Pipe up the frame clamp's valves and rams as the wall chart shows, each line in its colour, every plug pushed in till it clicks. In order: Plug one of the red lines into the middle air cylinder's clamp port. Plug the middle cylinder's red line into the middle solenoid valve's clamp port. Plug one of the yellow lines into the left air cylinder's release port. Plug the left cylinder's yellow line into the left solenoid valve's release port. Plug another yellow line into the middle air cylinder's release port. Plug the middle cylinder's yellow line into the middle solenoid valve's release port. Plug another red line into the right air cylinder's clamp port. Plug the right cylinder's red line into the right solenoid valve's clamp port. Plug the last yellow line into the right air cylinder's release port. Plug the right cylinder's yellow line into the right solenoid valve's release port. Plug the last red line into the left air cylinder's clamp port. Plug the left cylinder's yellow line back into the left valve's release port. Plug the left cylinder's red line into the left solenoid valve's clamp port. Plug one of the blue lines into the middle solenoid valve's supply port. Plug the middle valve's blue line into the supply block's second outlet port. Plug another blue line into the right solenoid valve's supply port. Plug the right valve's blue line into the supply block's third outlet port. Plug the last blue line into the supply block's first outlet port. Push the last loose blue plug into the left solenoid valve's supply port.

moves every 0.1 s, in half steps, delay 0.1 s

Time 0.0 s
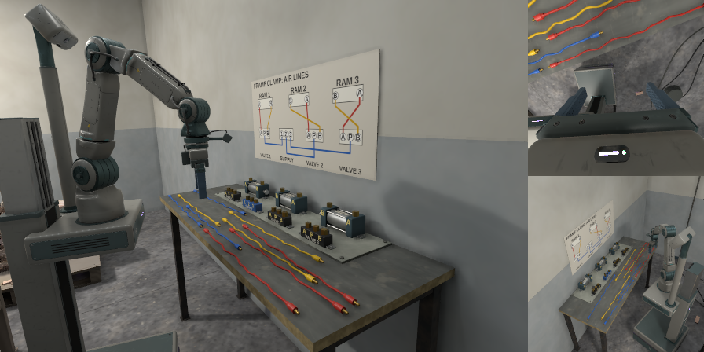C511 R450557462500600500529500404110e380453492

hold
B500500497
B501500489
B503500477
B505500465
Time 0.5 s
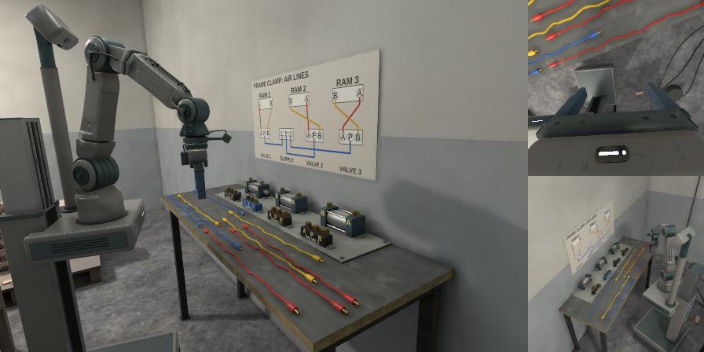C511 R450557461500600500527500404110e380453491

R501500497 B506500454
B507500445
B508500438
B509499432
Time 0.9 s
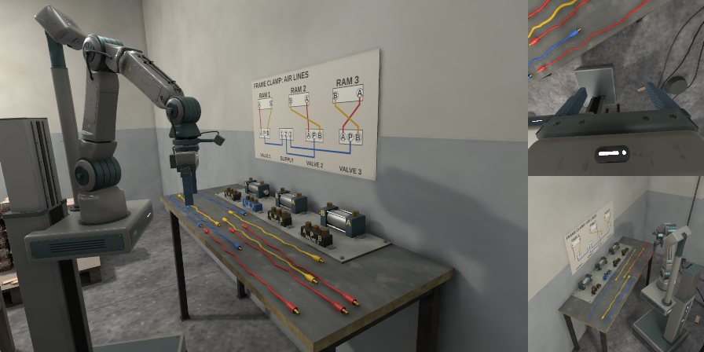C511 R446557445500600500513500401110e382453486

B509499426
R499500498 B509499422
B510499420
B511499420
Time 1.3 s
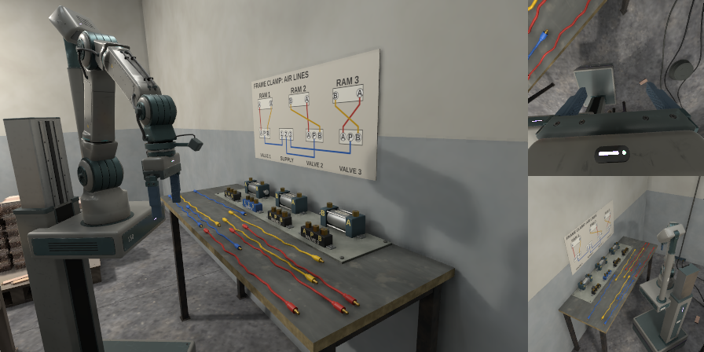C511 R436557423500600500491500400110e382453478

B510499421
B509499424
B509499429
B509499435
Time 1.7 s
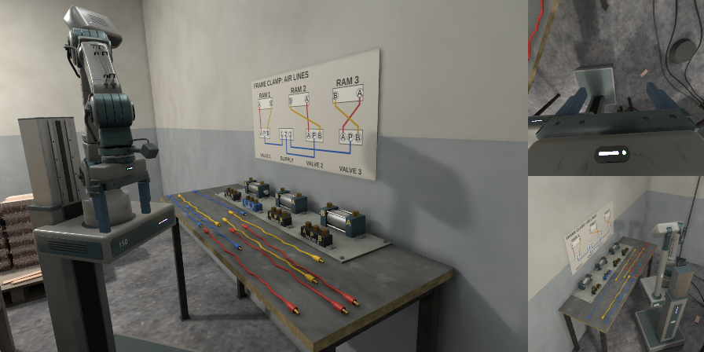C511 R420557403500600500468500405110e381453469

B508499443
B506500452
B504500462
R501500502 B503500472
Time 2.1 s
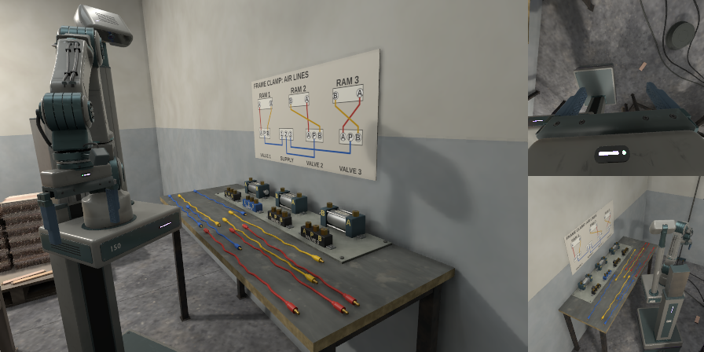C511 R407557391500600500453500412110e378453462

B502500482
R504500502 B501500494
B501500506
B502500518
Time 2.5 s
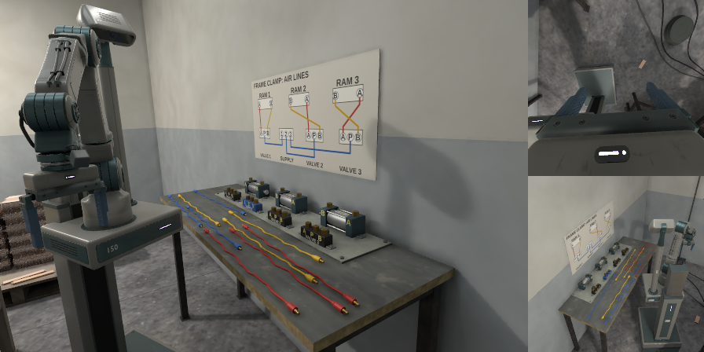C511 R404557389500600500449500414110e377453460

B502500530
B503500540
B504500550
B505500558
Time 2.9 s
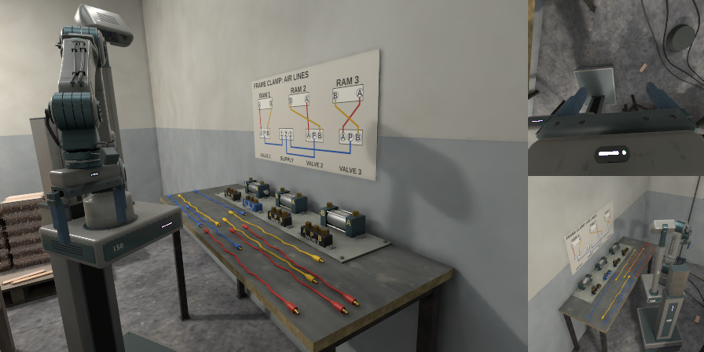C511 R414557394500600500457500410110e381453462

R503500501 B505500565
B506500571
B506500576
B507500580
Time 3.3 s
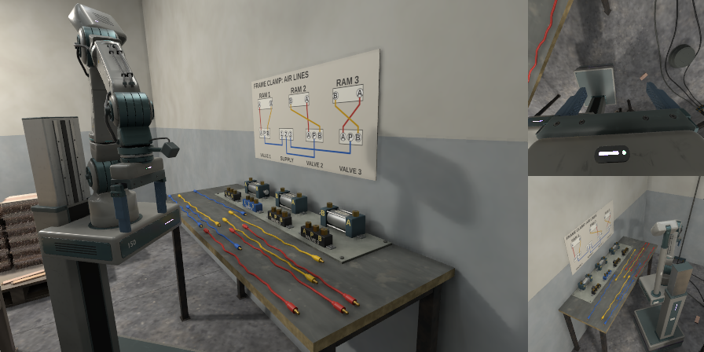C511 R435557407500600500476500403110e388453467

B507500581
B507500581
B506500579
B506500576
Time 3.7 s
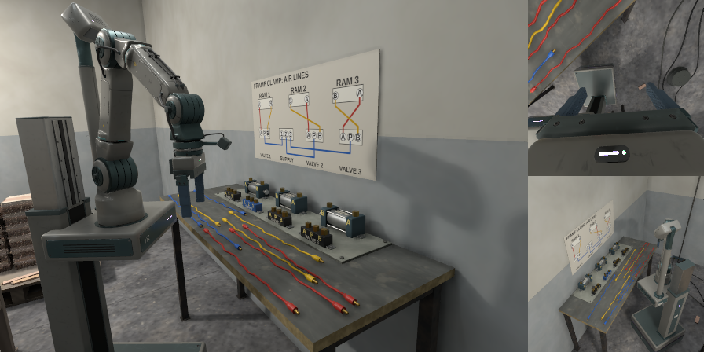C511 R457557428500600500499500400110e397453475

B506500570
B505500563
B505500555
B504500546
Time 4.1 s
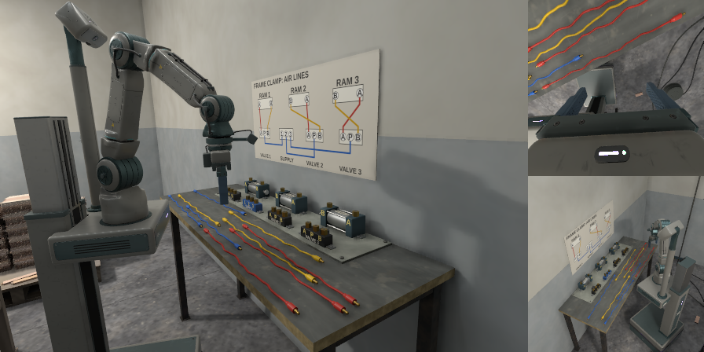C511 R470557449500600500520500402110e402453483

B503500536
R499500498 B502500525
B502500514
R499500498
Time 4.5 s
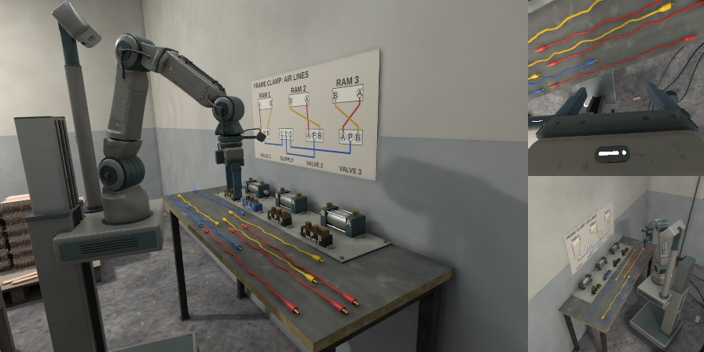C511 R475557460500600500529500404110e404453489

hold
hold
hold
hold
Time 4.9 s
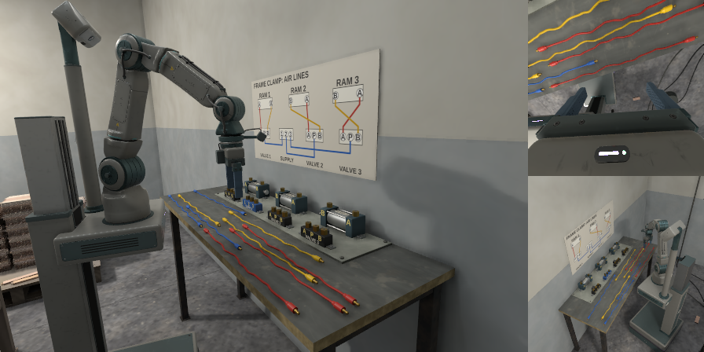C511 R475557461500600500530500404110e405453489

R504492521504508502460 B500500500
R506486543509518506460
R507484552513528509460
R506484551517534513460
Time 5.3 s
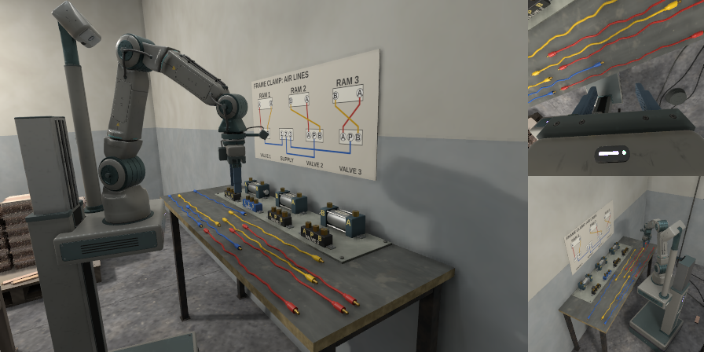C511 R476555466497600504521505402055e405453490

R506484551520540516474
R506484555519542519500
R506482555519542519500
R507482552517540520500
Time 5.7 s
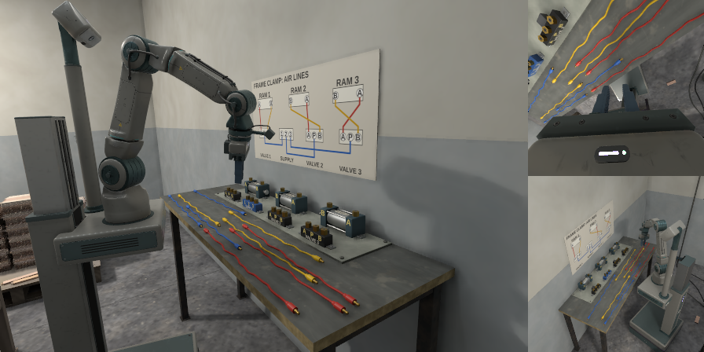C511 R477551478489597520490518402023e408454490

R505482553517540523500
R505482553516540525500
R507482552515540528500
R507480552514538529500
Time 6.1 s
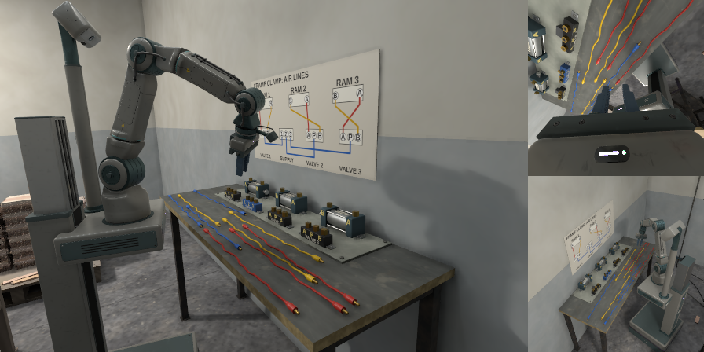C511 R478547489481591535457524413023e412456491

R507480552514536529500
R505480553512536530500
R506480551511536533500
R507480552511534533500
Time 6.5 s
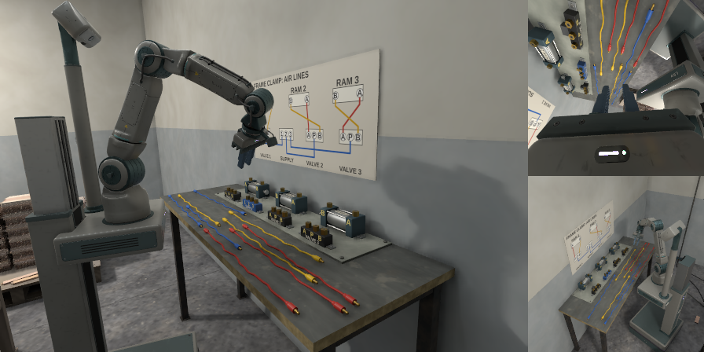C511 R480543501472582550430518431023e417458491

R506482551508532532500
R505482546507526531500
R506484543507518522500
R506486539504512514500
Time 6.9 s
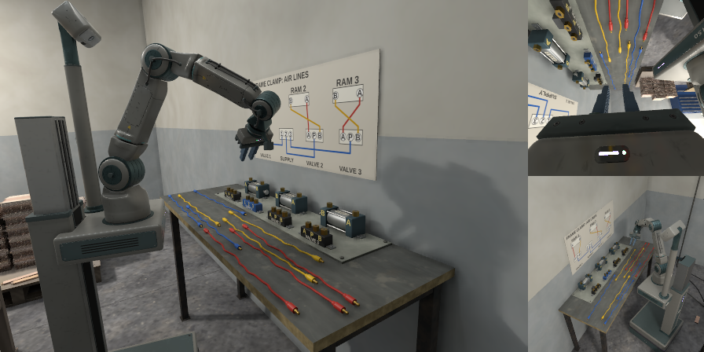C511 R481539511466572561414503449023e422460492

R503490524503506508500
hold
hold
hold
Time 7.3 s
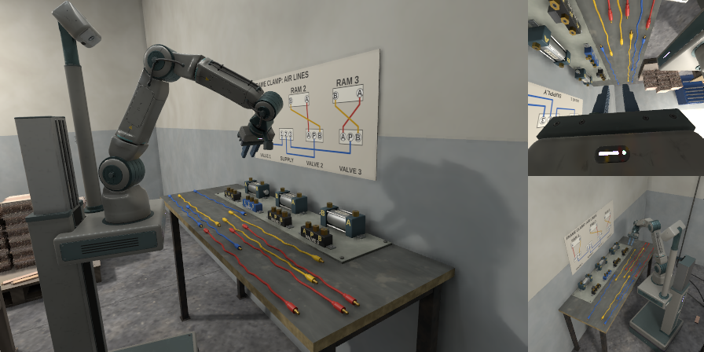C511 R482537516465569563412500452023e423460493

hold
R500506500
R500514500e497514499
R500524500e497526499
R500534500e497536499
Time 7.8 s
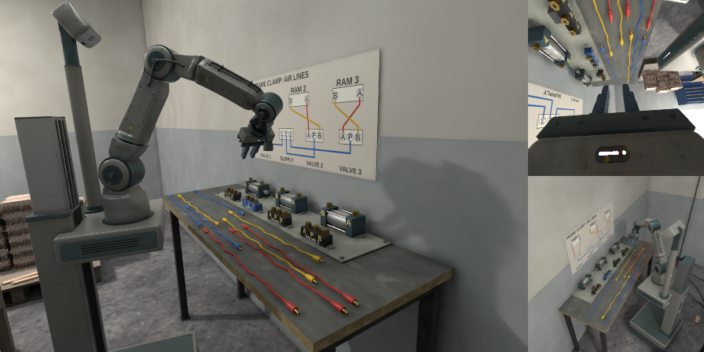C511 R482539516465569563412500452023e423462493

R500542500e498540501
R500550500e500544500
R500550500e502544499
R500548500e500542500
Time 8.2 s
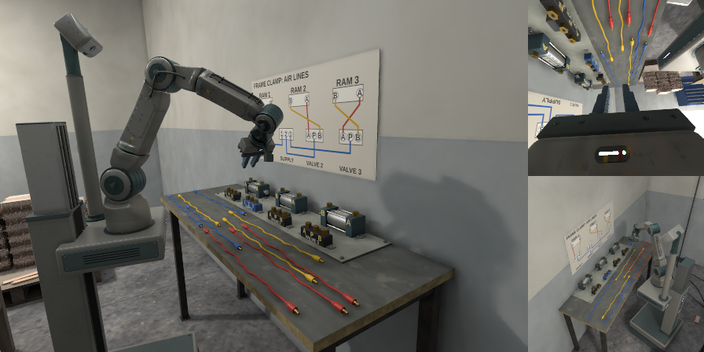C511 R482548516465569563412500452023e423470493

R500544500e500542500
R500542500e498542501
R500542500e498542501
R500540500e498540501
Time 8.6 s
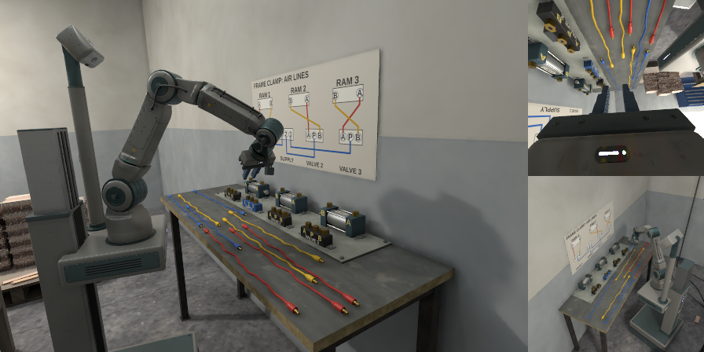C511 R482558516465569563412500452023e423480493

R500542500e500540500
R500540500e498540501
R500542500e498540501
R500540500e497540499
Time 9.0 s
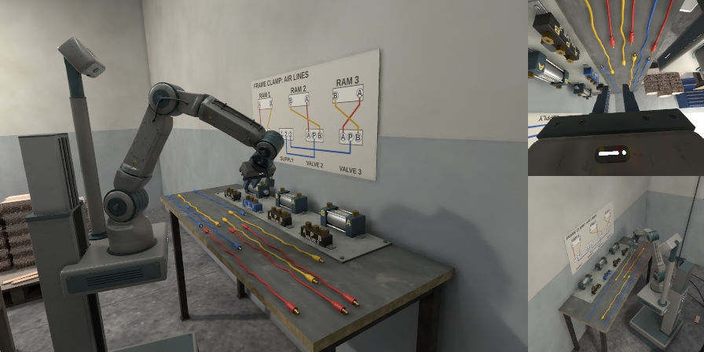C511 R482567516465569563412500452023e423489493

R500540500e497540499
R500538500e497540499
R500538500e498540501
R500542500e500540500
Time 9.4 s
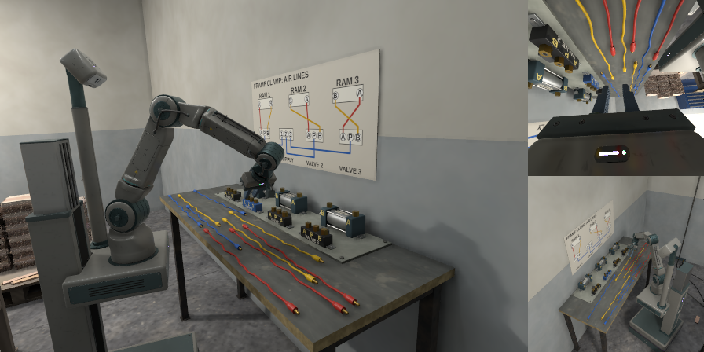C511 R482576516465569563412500452023e423497493

R500542500e500540500
R500540500e498540501
R500538500e498540501
R500540500e498540501
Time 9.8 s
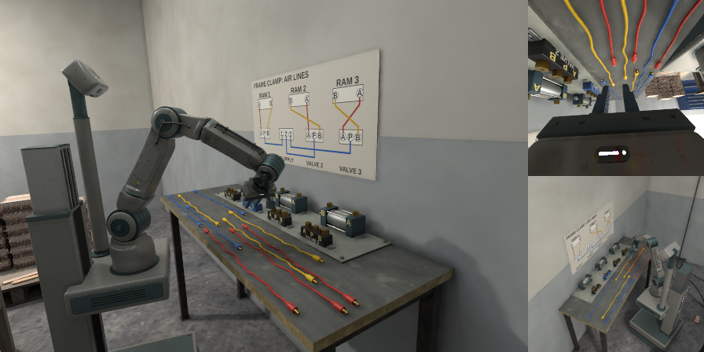C511 R482585516465569563412500452023e423506493

R500540500e497540499
R500534500e496540500
R500524500e494534501
R500514500e496522500
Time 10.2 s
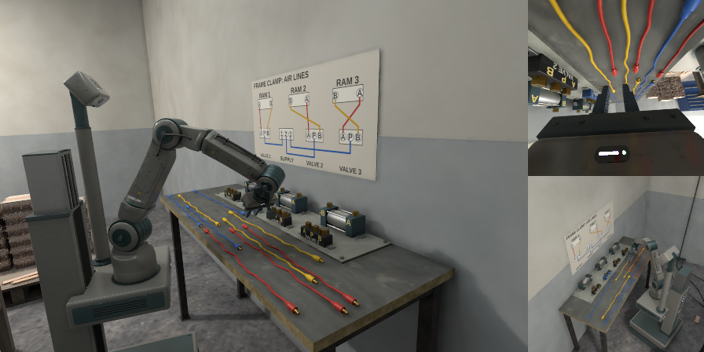C511 R482593516465569563412500452023e423515493

R500506500
hold
hold
hold
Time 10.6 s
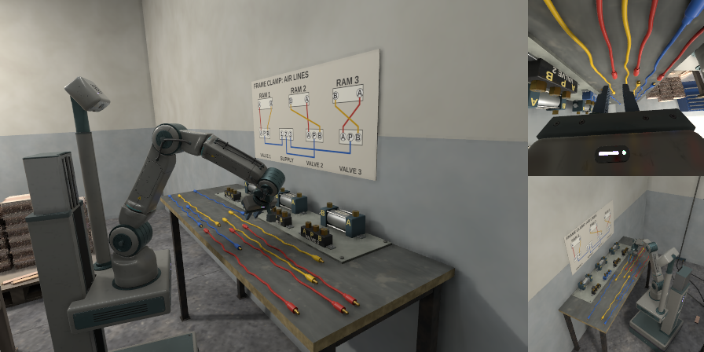C511 R482595516465569563412500452023e423518493

R492512517
R483524537
R478530552
R476532553499498498500
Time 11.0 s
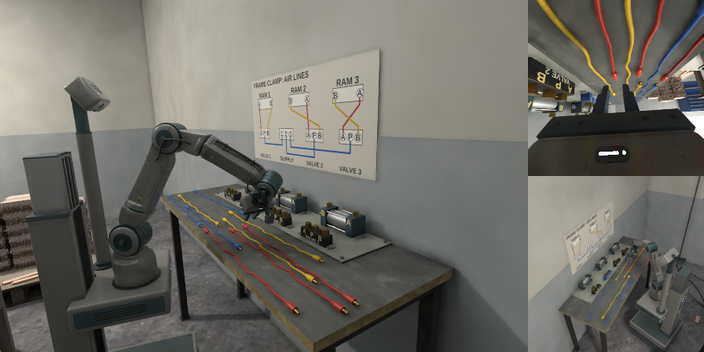C511 R479598521465569563412500452023e422517494

R478534544
R482532532
R491528520
R496522512
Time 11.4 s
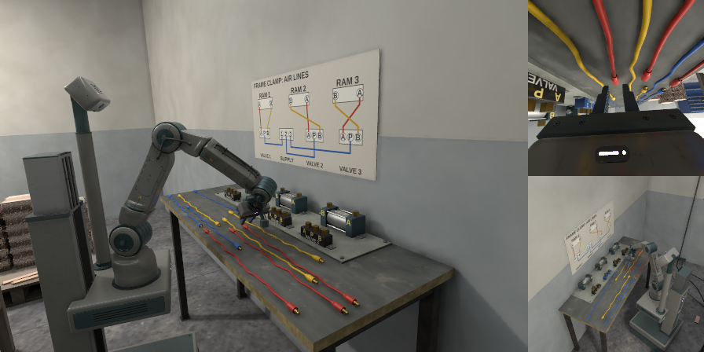C511 R475605530465570563413500451023e421517497

R498512504
R498504501
hold
hold
R500504500
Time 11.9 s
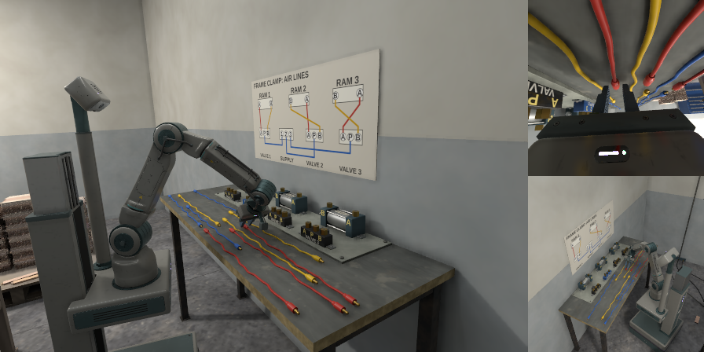C511 R474607531465570563413500451023e422517497

R500510500
R500510500
R500508500
R500506500
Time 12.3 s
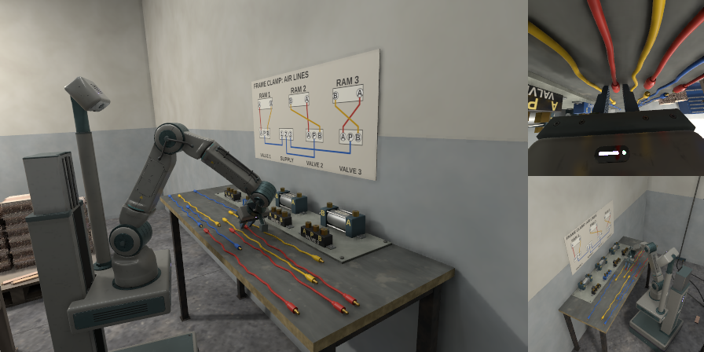C511 R474609531465570563413500451023e422518497

R500506500
hold
hold
R500502500500500500477
hold
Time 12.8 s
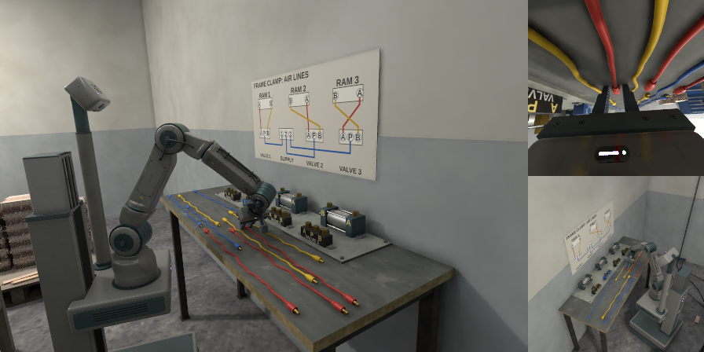C511 R474610531465570563413500451023e423518497

hold
hold
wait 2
R508474505500500496500
R514446510501496490500
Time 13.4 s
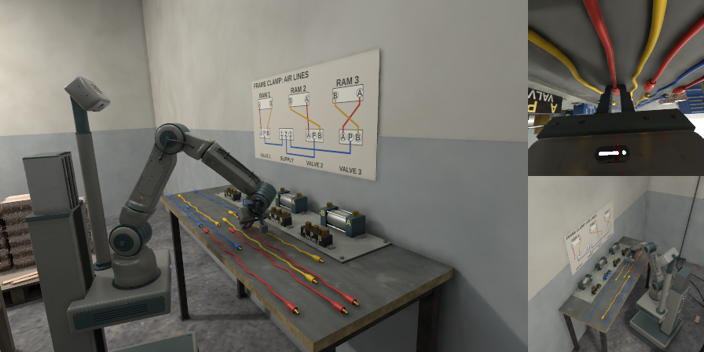C511 R474610530465569563413500451013e423518497

R517434513504490476500
R523442514507486462500
R527448516507482455500
R529452520504480453500
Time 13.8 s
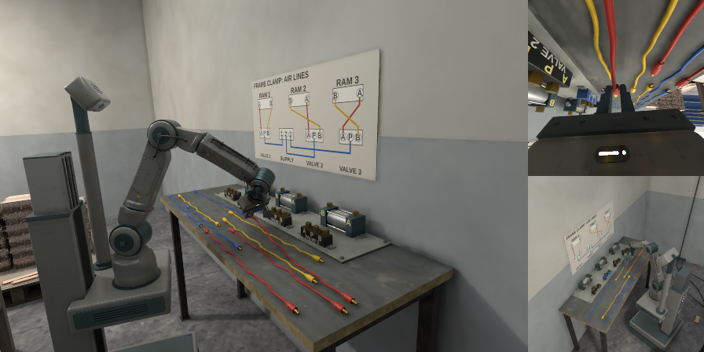C511 R478598533473573563417516446013e415514498

R535458523501480452500
R539462525501480452500
R542468526499478453500
R541470528495478454500
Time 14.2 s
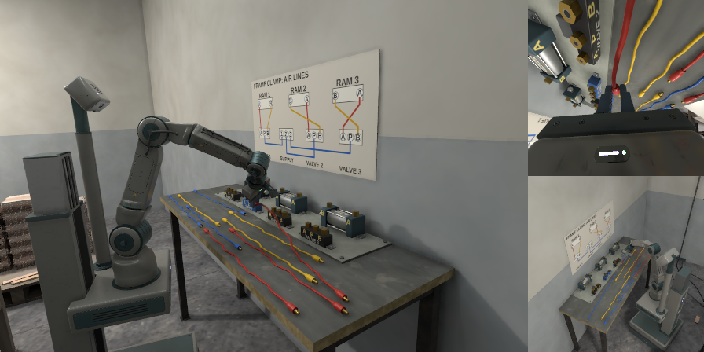C511 R486588538490578561437543435013e408511499

R544474529493478455500
R547478530493478455500
R548480531490478454500
R548482531489478455500
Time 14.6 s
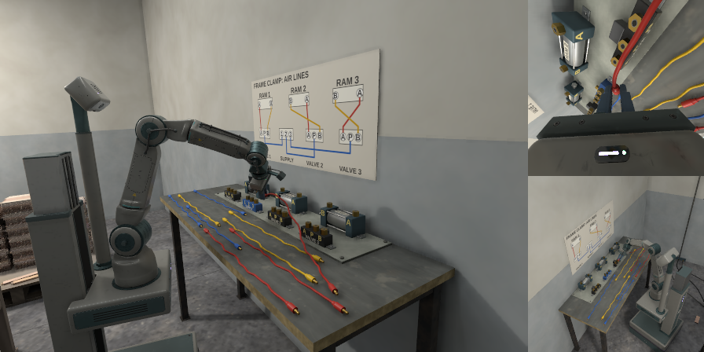C511 R495583544507581558467557424013e406511500

R549484533486476455500
R549488533484476456500
R548486531482478457500
R550486530481478458500
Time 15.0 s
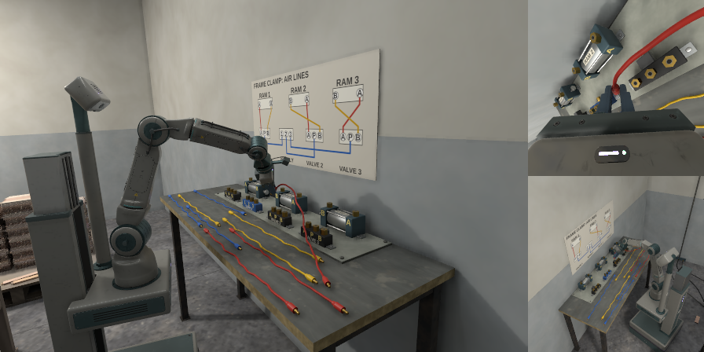C511 R506579551525582552500554416013e407511502

R550488530479478459500
R549488533477478460500
R550488530473480460500
R550488530473480460500
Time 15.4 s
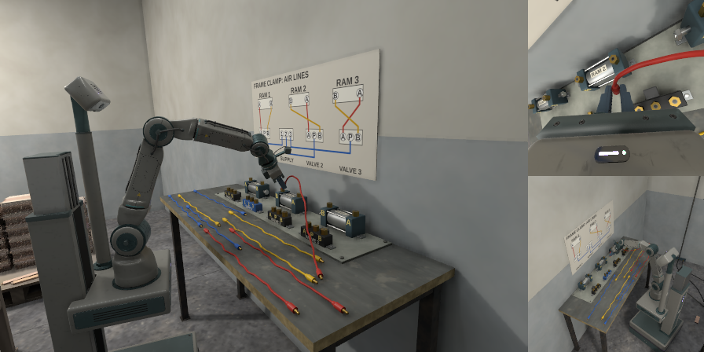C511 R516576558541579545529536411013e410512505

R550490530473482465500
R549492529475484468500
R546500528482488478500
R541502524490494487500
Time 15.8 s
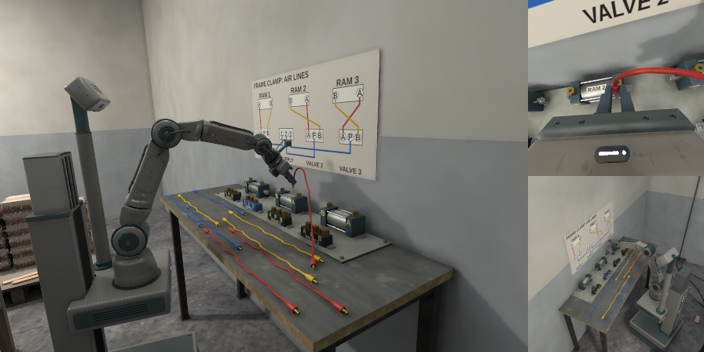C511 R527574565556574537548508412013e414514510

R526502515494498494500
hold
hold
hold
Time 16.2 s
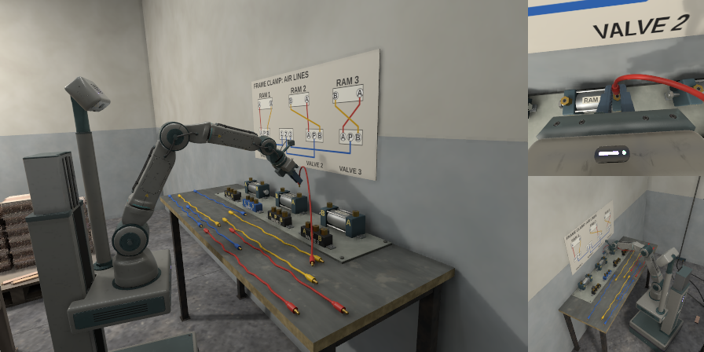C511 R533575568559573535551500414013e418517513

hold
R500500500
hold
hold
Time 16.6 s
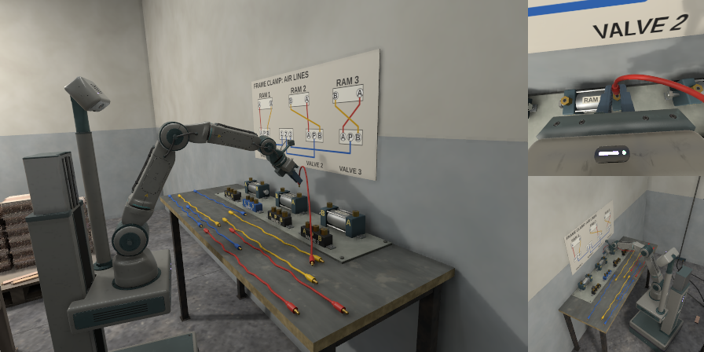C511 R533575568559573535550500414013e418517513

hold
R499514498
R496528498
R496530498
